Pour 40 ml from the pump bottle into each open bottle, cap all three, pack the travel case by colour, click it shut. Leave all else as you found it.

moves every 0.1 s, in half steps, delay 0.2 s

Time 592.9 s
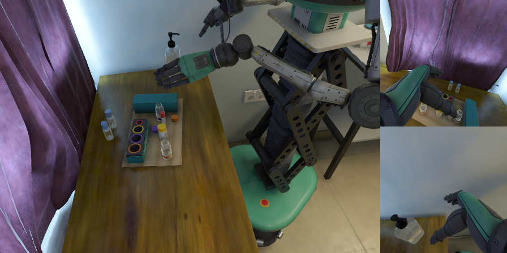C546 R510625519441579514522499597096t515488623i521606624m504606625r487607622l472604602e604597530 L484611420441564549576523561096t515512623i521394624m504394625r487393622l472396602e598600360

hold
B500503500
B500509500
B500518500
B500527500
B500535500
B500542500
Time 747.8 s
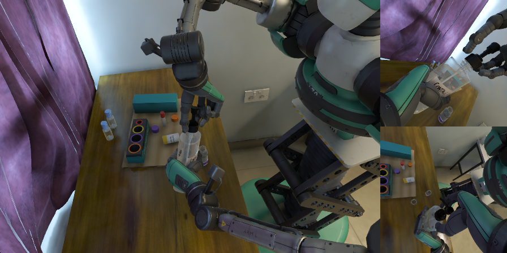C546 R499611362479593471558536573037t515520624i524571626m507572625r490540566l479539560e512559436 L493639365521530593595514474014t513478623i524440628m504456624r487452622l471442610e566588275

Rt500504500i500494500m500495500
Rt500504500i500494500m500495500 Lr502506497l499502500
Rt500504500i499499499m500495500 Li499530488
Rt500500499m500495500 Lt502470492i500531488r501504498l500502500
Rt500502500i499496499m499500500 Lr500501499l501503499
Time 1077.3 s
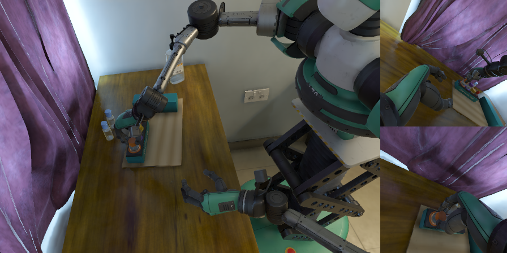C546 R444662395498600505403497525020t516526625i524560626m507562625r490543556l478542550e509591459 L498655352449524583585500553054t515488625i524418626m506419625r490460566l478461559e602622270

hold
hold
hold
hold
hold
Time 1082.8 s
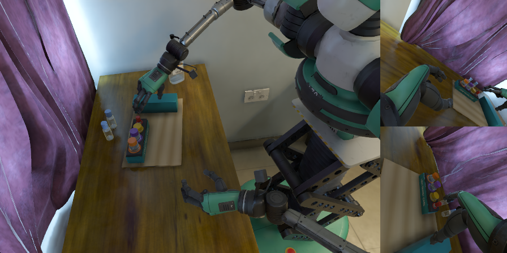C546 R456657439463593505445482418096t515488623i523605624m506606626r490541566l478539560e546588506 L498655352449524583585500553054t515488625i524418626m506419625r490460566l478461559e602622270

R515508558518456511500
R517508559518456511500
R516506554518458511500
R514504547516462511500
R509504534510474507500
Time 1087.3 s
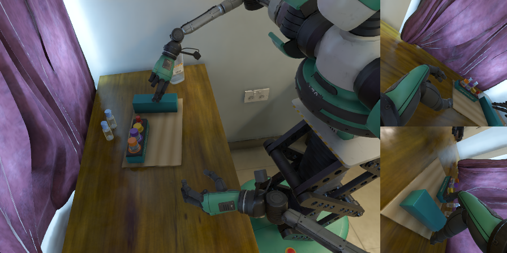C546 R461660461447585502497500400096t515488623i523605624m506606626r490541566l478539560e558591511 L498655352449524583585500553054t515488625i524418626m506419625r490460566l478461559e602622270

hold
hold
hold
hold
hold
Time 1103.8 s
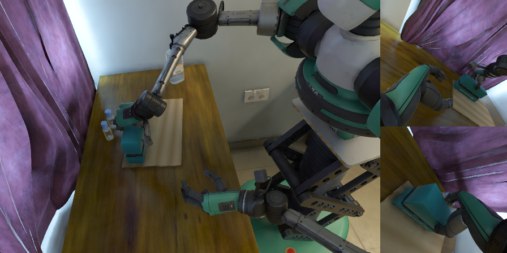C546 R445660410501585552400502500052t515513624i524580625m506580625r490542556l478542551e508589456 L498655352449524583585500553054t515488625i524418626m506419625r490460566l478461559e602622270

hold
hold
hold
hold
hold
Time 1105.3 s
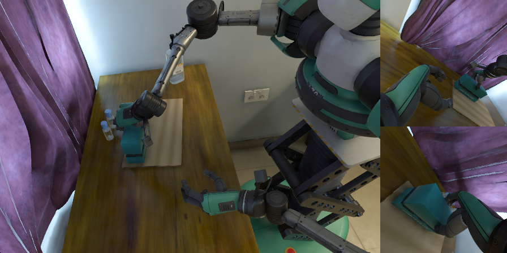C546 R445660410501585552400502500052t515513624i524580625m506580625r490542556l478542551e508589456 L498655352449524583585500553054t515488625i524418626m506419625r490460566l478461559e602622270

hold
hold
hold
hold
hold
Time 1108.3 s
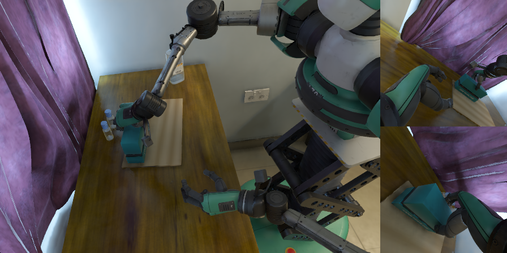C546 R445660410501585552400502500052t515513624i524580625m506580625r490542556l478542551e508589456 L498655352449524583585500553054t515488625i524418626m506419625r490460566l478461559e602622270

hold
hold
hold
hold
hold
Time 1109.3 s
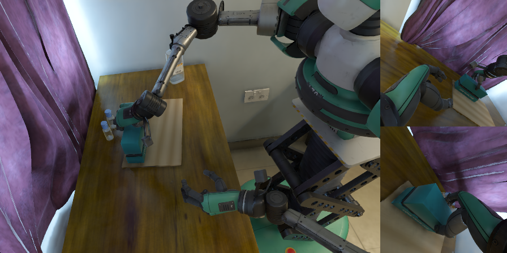C546 R445660410501586552400502500052t515513624i524580625m506580625r490542556l478542551e508589456 L498655352449524583585500553054t515488625i524418626m506419625r490460566l478461559e602622270

R502508501
R500510500
hold
R500502500
hold
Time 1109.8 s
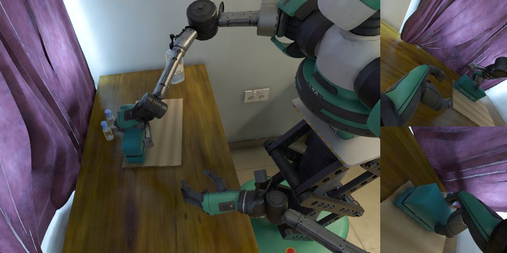C546 R445663410501586552400501500052t515513624i524580625m506580625r490542556l478542551e508590456 L498655352449524583585500553054t515488625i524418626m506419625r490460566l478461559e602622270

hold
hold
hold
hold
hold
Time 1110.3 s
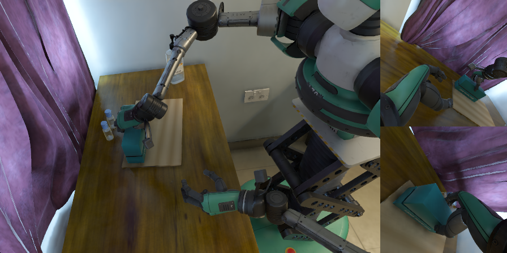C546 R445663410501586552400501500052t515513624i524580625m506580625r490542556l478542551e508590456 L498655352449524583585500553054t515488625i524418626m506419625r490460566l478461559e602622270

R500506500e499496496
R500514500
R500516500
R502518499
R502524501
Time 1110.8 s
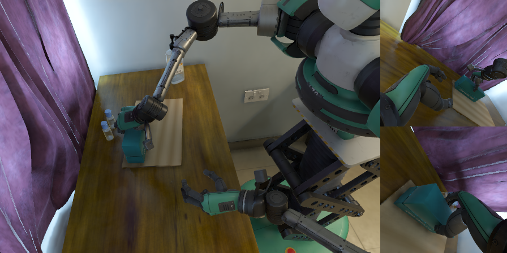C546 R445664410501586552400501500052t515513624i524580625m506580625r490542556l478542551e508590455 L498655352449524583585500553054t515488625i524418626m506419625r490460566l478461559e602622270

R502530501501498498500t506533492r500501500
R501530502t504533492
hold
hold
R501524502
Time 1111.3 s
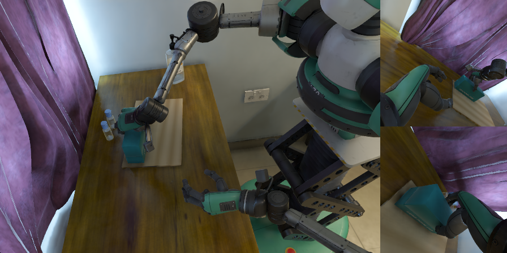C546 R445665410500585552400500500052t512513624i523579625m505580625r490543556l478542551e508591454 L499655352449524583585500553054t515488625i524418626m506419625r490460566l478461559e602622270

R503514503
R503502503
R501490502
R501482502
R502482501
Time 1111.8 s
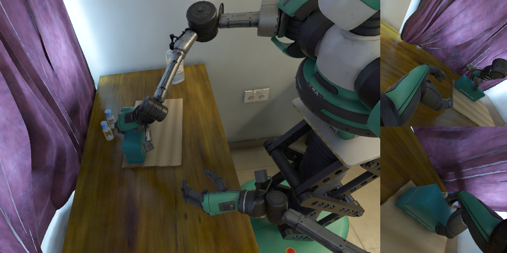C546 R445665410500585552400501500052t514513624i523579625m506580625r490543556l478542551e508591455 L498656352449524583585500553054t515488625i524418626m506419625r490460566l478461559e602622270

hold
hold
hold
hold
Rt501533492
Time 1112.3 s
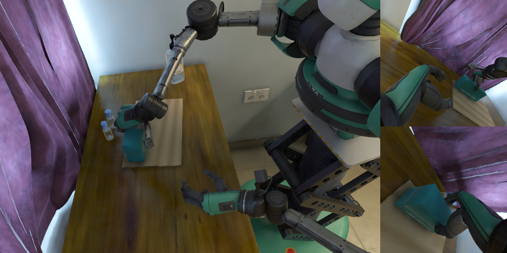C546 R445662410500585552400501499052t514513624i524579625m506580625r490543556l478542551e508589456 L498655352449524583585500553054t515488625i524418626m506419625r490460566l478461559e602622270

hold
hold
hold
hold
hold
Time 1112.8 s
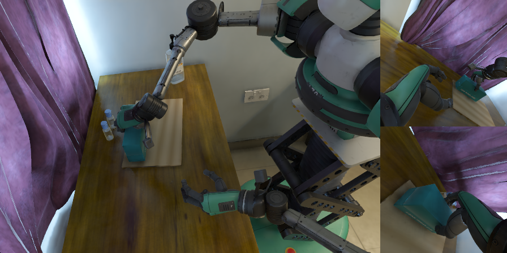C546 R445662410500585552400501499052t513513624i524579625m506580625r490543556l478542551e508589456 L498655352449524583585500553054t515488625i524418626m506419625r490460566l478461559e602622270

hold
hold
hold
hold
hold
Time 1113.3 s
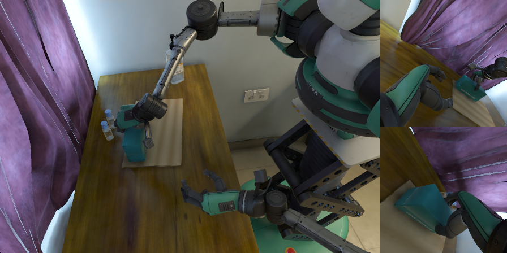C546 R445662410500585552400501499052t513513624i524579625m506580625r490543556l478542551e508589456 L498655352449524583585500553054t515488625i524418626m506419625r490460566l478461559e602622270

hold
hold
hold
hold
hold
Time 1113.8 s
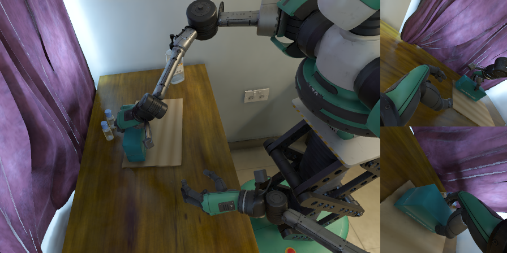C546 R445662410500585552400501499052t513513624i524579625m506580625r490543556l478542551e508589456 L498655352449524583585500553054t515488625i524418626m506419625r490460566l478461559e602622270

hold
hold
hold
hold
hold
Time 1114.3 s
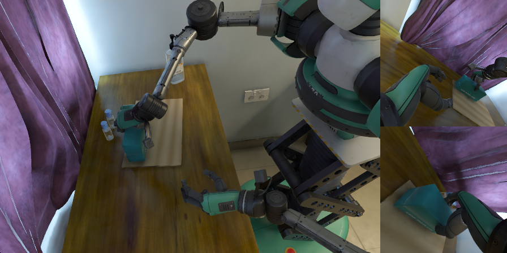C546 R445662410500585552400501499052t513513624i524579625m506580625r490543556l478542551e508589456 L498655352449524583585500553054t515488625i524418626m506419625r490460566l478461559e602622270

hold
hold
hold
hold
hold
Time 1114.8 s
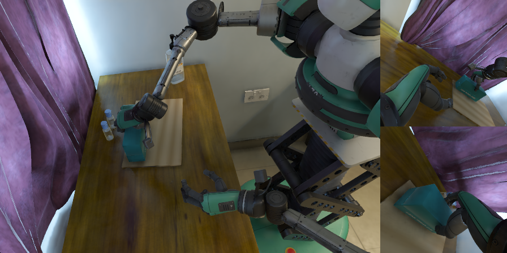C546 R445662410500585552400501499052t513513624i524579625m506580625r490543556l478542551e508589456 L498655352449524583585500553054t515488625i524418626m506419625r490460566l478461559e602622270

hold
hold
hold
hold
hold
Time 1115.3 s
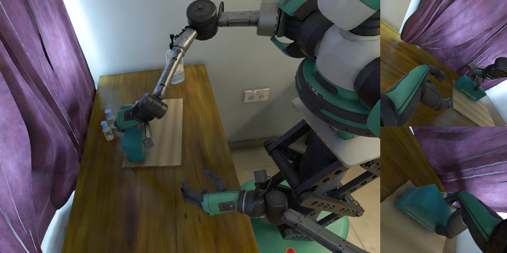C546 R445662410500585552400501499052t513513624i524579625m506580625r490543556l478542551e508589456 L498655352449524583585500553054t515488625i524418626m506419625r490460566l478461559e602622270

R502502501498500501500
R503506503497500503500
R503508503495500503500
R503508503
R502502501498500501500
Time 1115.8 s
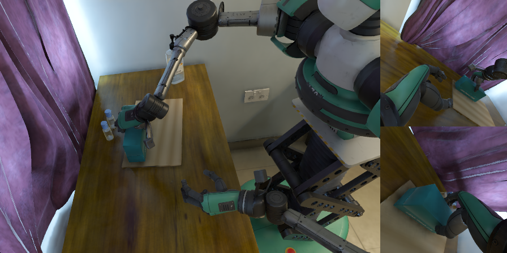C546 R445664411499586551400500499052t513513624i524579625m506580625r490543556l478542551e508590457 L498655352449524583585500553054t515488625i524418626m506419625r490460566l478461559e602622270

hold
hold
hold
hold
hold
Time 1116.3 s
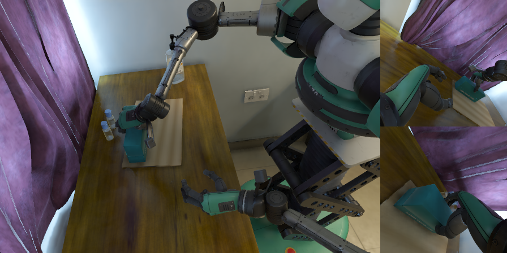C546 R445664411499587549400499499052t513513624i524579625m506580625r490543556l478542551e508590458 L498655352449524583585500553054t515488625i524418626m506419625r490460566l478461559e602622270

hold
hold
hold
Rt502532493i499485497m500485496
R502500501t500515498i499493499m500493498
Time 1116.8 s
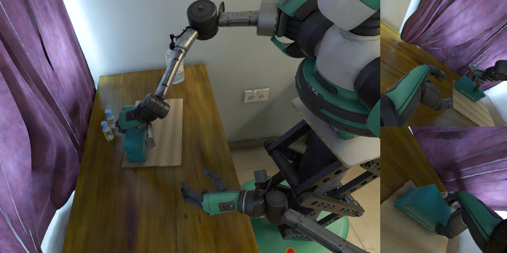C546 R445664411499587549400499499052t513513624i524579625m506580625r490543556l478542551e508590458 L498655352449524583585500553054t515488625i524418626m506419625r490460566l478461559e602622270

Rt500499500i499500500m499500500
Ri500501500m500501500
Rt500498500i500501500m500501500
Rt500499500i500502500m500502500
Rt500497500i500503500m500503500
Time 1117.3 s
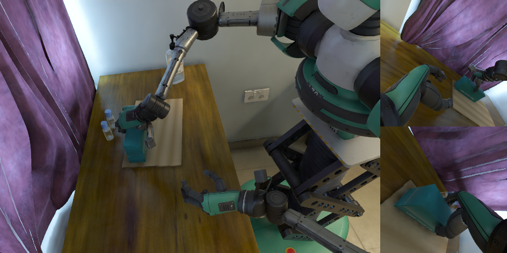C546 R445664411499587549400499499056t513511624i524581625m506582625r490543556l478542551e508590458 L498655352449524583585500553054t515488625i524418626m506419625r490460566l478461559e602622270

Rt501492500i500509500m500509500r500500503l500499501
Rt502488500i500513500m500513500r500499504l501498505
Rt502491500i500509500m500509500r500496505l500498504
Rt501496500m500503500r500498506l501498506
Rr500500504
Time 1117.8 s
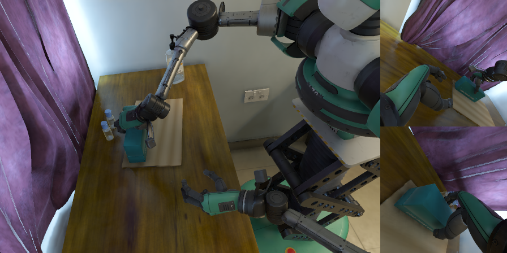C546 R445665411499587549400499499077t514501624i524593625m506593625r490542559l478540554e508590458 L498655352449524583585500553054t515488625i524418626m506419625r490460566l478461559e602622270

Rr500501503l501500504
Rr500500502l500500502
hold
Rr500499501
hold
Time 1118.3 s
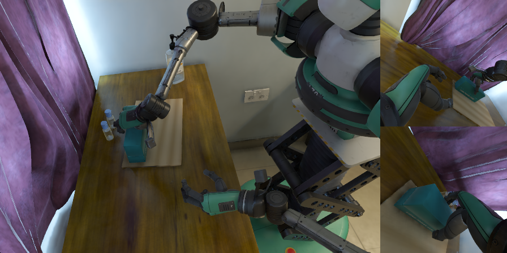C546 R445665411499587549400499499080t515499624i524594625m506594625r490541565l479539559e508590458 L498655352449524583585500553054t515488625i524418626m506419625r490460566l478461559e602622270

R501486496
R500464492e499478498
R504438487498500501500e501468504
R512420480493498504500e504464516
R531418478480496513500e513468543
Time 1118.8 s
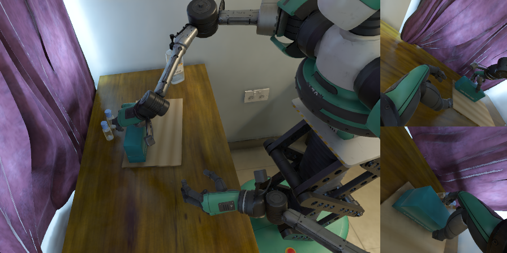C546 R446657409498587549400498499080t515499624i524594625m506594625r490540566l478539559e508587458 L498655352449524583585500553054t515488625i524418626m506419625r490460566l478461559e602622270

R553426475464494523500e523476567
R569434476452492530500
R577442476447490535500
R579448476445490534500
R575454477448490531500
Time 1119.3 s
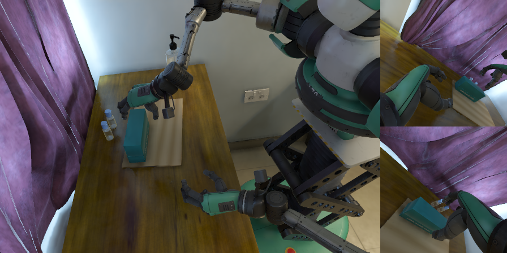C546 R457639402478595521402478497080t515499624i524594625m506594625r490540566l478539559e513581471 L498655352449524583585500552054t515488625i524418626m506419625r490460566l478461559e602622270

R562462480455492527500
R546472484467494520500
R525484490480496511500
R509494496
hold
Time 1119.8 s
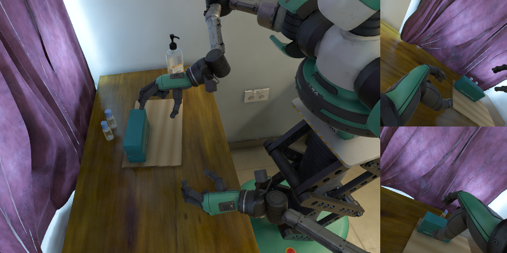C546 R473628395454587482411454504080t515499624i524594625m506594625r490540566l478539559e523585487 L498655352449524583585500552054t515488625i524418626m506419625r490460566l478461559e602622270

hold
hold
hold
hold
hold
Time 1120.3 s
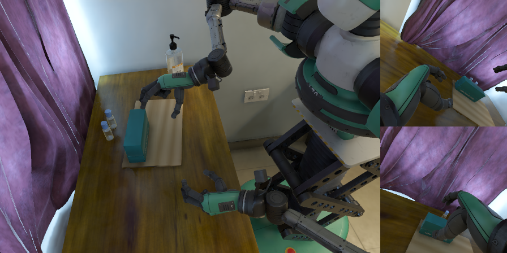C546 R473628395454586480411454504080t515499624i524594625m506594625r490540566l478539559e524586488 L498655352449524583585500553054t515488625i524418626m506419625r490460566l478461559e602622270

hold
hold
hold
hold
hold
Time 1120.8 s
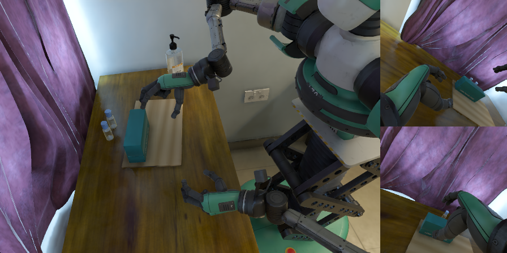C546 R473628395454587480411454504080t515499624i524594625m506594625r490540566l478539559e524586488 L498655352449524583585500553054t515488625i524418626m506419625r490460566l478461559e602622270

hold
hold
hold
hold
hold
